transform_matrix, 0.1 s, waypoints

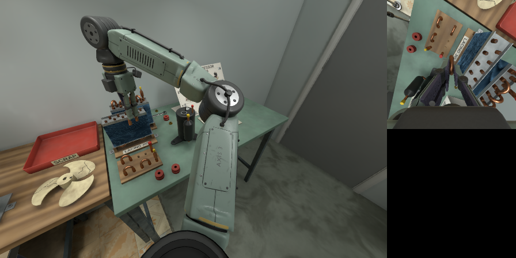R 695 161 220, 0 1 -100, 63 77 0, 9. Base. Head -9 39. Camera 241 -13 484, 77 -12 -63, -15 -99 0
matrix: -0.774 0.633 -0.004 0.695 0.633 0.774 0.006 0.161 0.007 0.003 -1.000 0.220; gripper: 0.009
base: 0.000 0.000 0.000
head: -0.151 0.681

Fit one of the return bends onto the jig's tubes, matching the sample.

matrix: -0.956 0.294 0.003 0.760 0.294 0.956 0.007 0.157 -0.001 0.007 -1.000 0.244; gripper: 0.006
head: -0.148 0.681
